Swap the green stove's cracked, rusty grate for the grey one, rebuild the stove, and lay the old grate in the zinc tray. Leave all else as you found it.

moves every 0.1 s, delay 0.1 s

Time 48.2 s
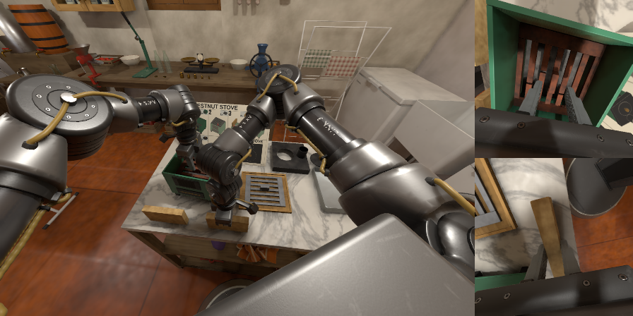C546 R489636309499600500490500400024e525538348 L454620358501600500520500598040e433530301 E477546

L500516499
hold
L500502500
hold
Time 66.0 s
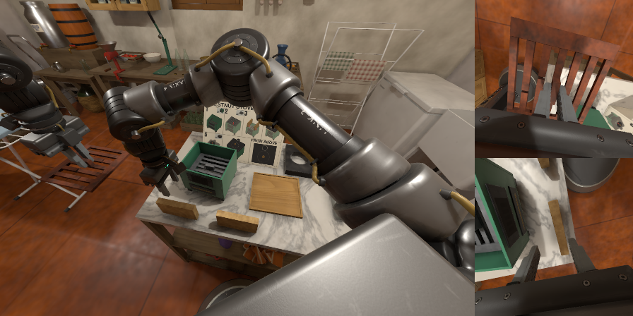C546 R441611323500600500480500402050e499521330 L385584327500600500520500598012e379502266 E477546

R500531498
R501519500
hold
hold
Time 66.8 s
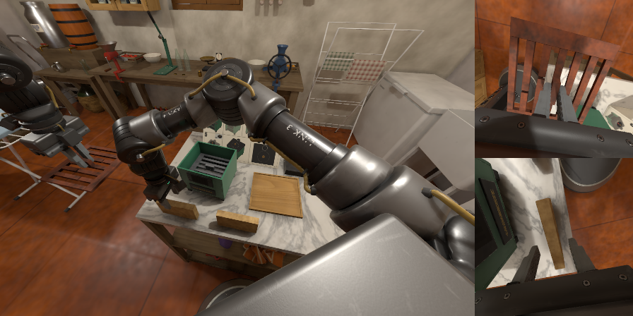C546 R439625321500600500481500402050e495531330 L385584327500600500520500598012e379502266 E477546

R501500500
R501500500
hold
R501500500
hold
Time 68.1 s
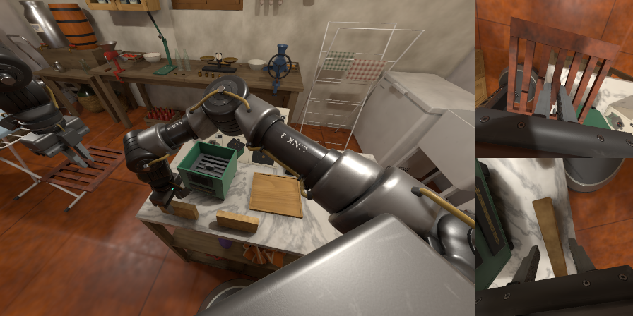C546 R440635322500600500481500402050e494538330 L385584327500600500520500598012e379502266 E477546

R501502499
hold
R501499500500500500460
R501500500500500500460
R500500499500500500460
hold
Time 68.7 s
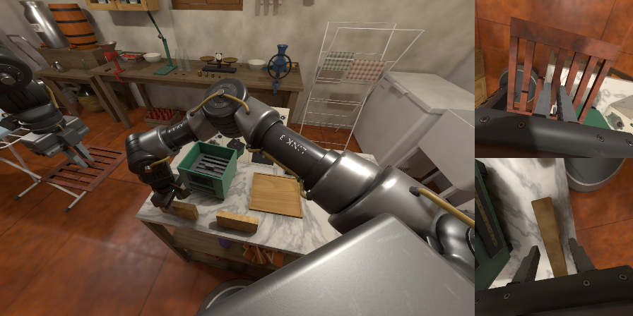C546 R439637322500600500481500402050e494540330 L385584327500600500520500598012e379502266 E477546

R501499499
R501499500500500501460
R501499500500500501469
hold
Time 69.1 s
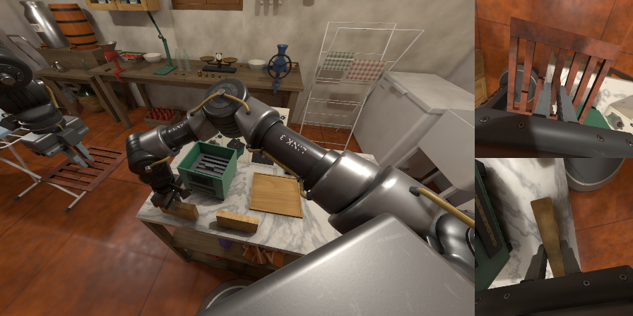C546 R440637322500600500481500402024e494540330 L385584327500600500520500598012e379502266 E477546

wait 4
R500499499
hold
hold
R500489499e501488499
R501478499500500500500e502481499
R501461500e505471499
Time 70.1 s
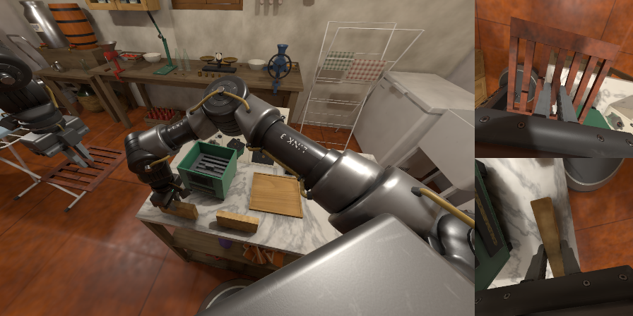C546 R439634321500600500481500402024e494538330 L385584327500600500521500598012e379502266 E477546

R501449499
R501442499
R501441500501499500500
R502442503500496500500
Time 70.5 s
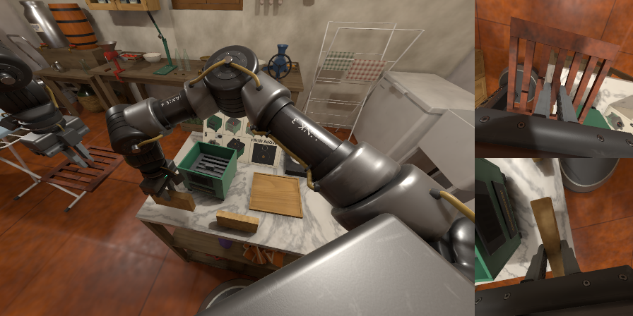C546 R440612321500600500481500402024e498522329 L385584327500600500520500598012e379502266 E477546

R503444508500492500500
R504452513500488501500e511466492
R506462517501484501500e510470492
R507472519501482500500
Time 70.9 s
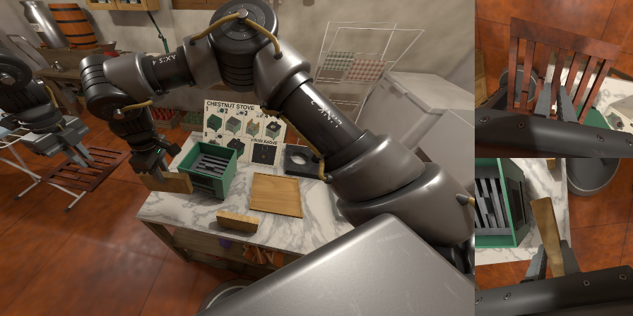C546 R441593327500600500498500400024e502508326 L385584327500600500520500598012e379502266 E477546

R507480520500481500500
R506485520500481500500
R506488520500482500500
R506491519501482500500
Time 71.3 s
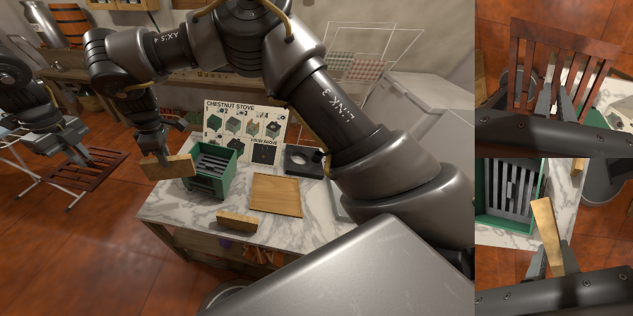C546 R443587334500600500522500402024e504504325 L385584327500600500520500598012e379502266 E477546

R506493519501482501500
R506495519501482501500
R507496519501482500500
R507497518500482500500
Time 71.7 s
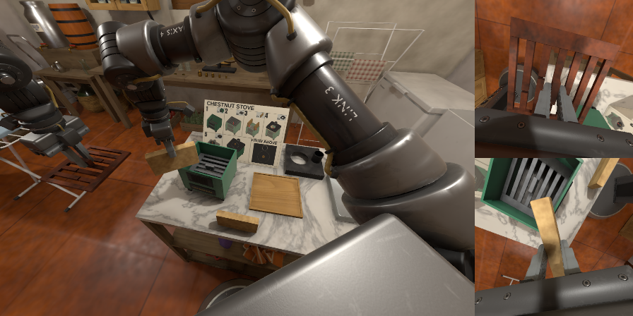C546 R445585344500600500550500413024e505502325 L385584327500600500520500598012e379502266 E477546

R506498519500482500500
R506499519501482500500
R507500519501482500500
R507500519501482500500
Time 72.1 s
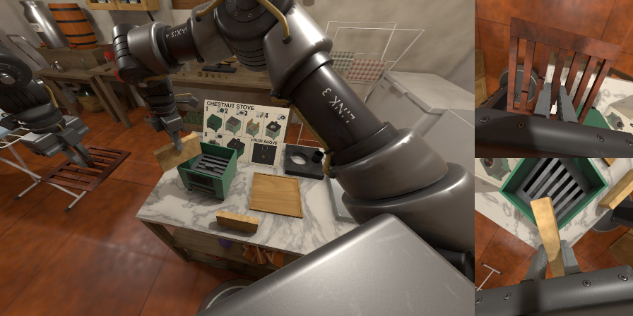C546 R447586352500600500571500429024e506502325 L385584327500600500520500598012e379502266 E477546

R507501519500482500500
R506502518500482500500
R506503518500482500500e497509504
R506503518501482500500e498512506
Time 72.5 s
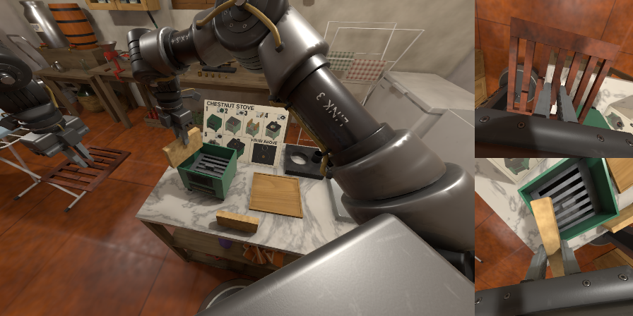C546 R449588360500600500587500451024e505505326 L385584327500600500520500598012e379502266 E477546

R506503517501483500500e498512506
R505502514501487500500
R504501509500491500500
R503499503
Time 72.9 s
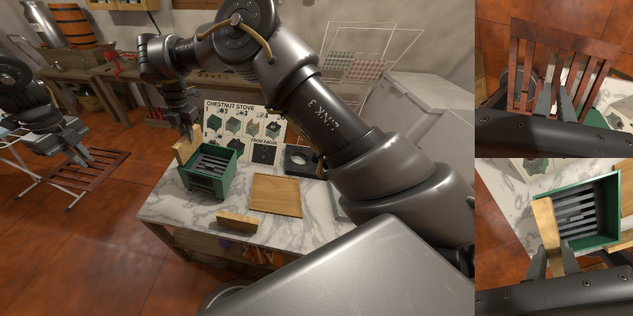C546 R451590367500600500595500469024e504509327 L385584327500600500520500598012e379502266 E477546

R502498500
R501497499
hold
R501497499500499500500
hold
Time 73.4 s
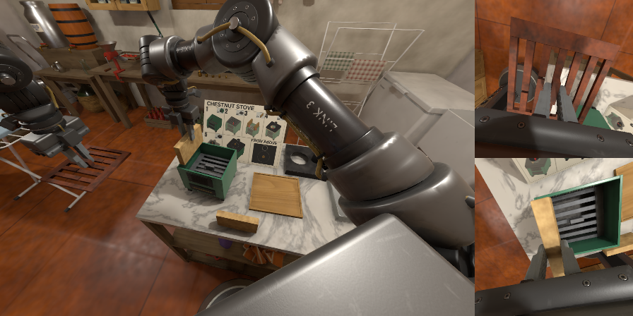C546 R451590367500600500595500470024e504509327 L385584327500600500520500598012e379502266 E477546

hold
R500502498501500500500
R499508498
R500512498501500500500e501512506
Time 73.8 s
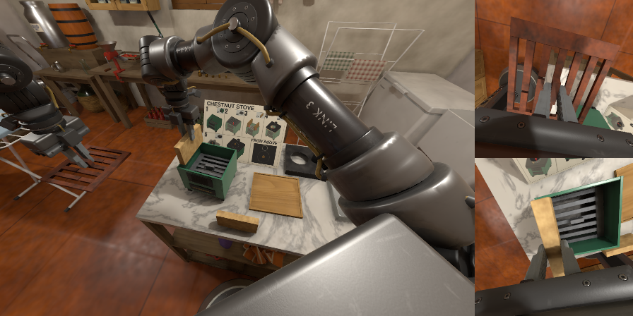C546 R451592367501600501596500471024e503510328 L385584327500600500520500598012e379502266 E477546

R501511499
R501505499
hold
R501497498
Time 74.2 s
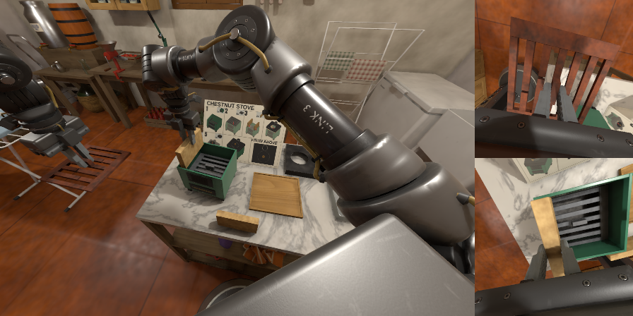C546 R450596367501600501596500471024e503514329 L385584327500600500520500598012e379502266 E477546

hold
hold
hold
R501505499
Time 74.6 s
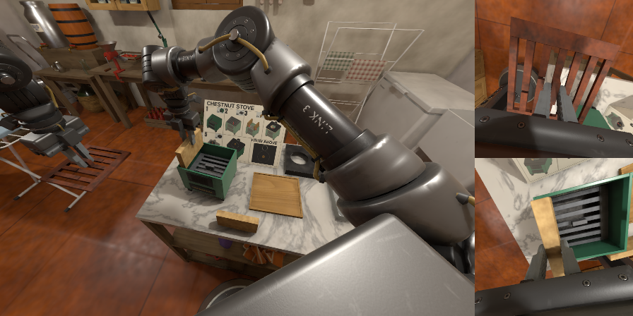C546 R450596367501600501596500471024e503514329 L385584327500600500520500598012e379502266 E477546

R500512499
R499519499e499519507
R499522500
R500521499
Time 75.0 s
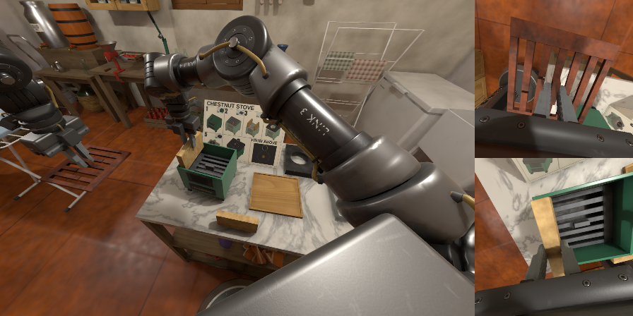C546 R450601367500600501596500470024e503518331 L385584327500600500520500598012e379502266 E477546

R500516499
R500511498
R500507498
R501503498
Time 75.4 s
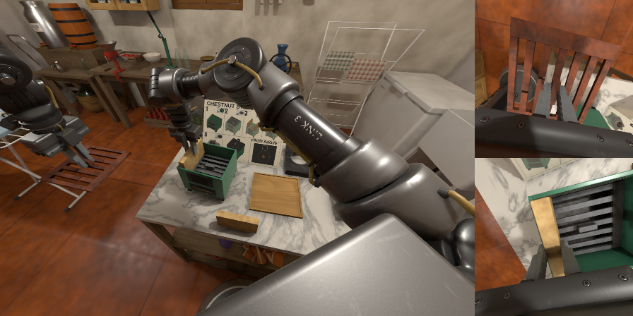C546 R450610367501600501596500471024e502524333 L385584327500600500520500598012e379502266 E477546

hold
hold
R501500499501500500526
hold
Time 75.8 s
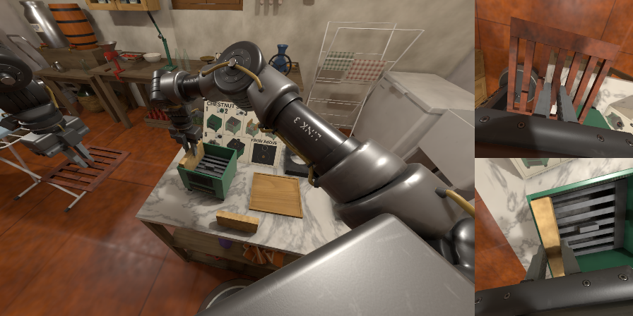C546 R450611367500600501595500470024e502525333 L385584327500600500520500598012e379502266 E477546

hold
hold
hold
hold
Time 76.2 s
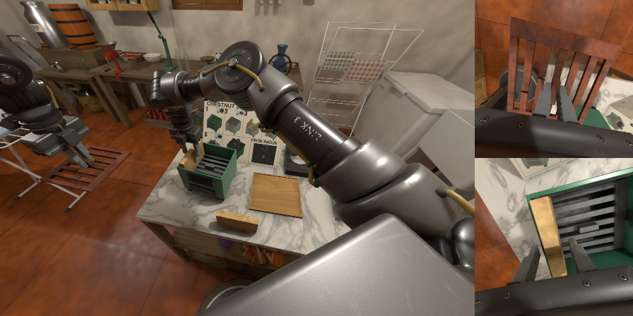C546 R450611367500600501595500470050e502525333 L385584327500600500520500598012e379502266 E477546

R501495500
R501486499
R506478493500495500500
R514473483500487500500
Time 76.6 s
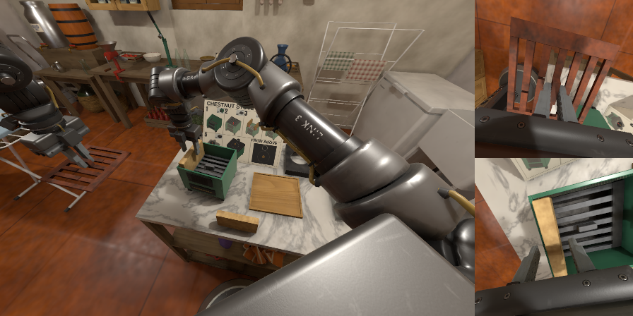C546 R450607366500600501596500473050e504521333 L385584327500600500520500598012e379502266 E477546

R523476473500478500500
R530484465500472500500
R533492461500469500500e539472507
R533497460499468499500e534476504
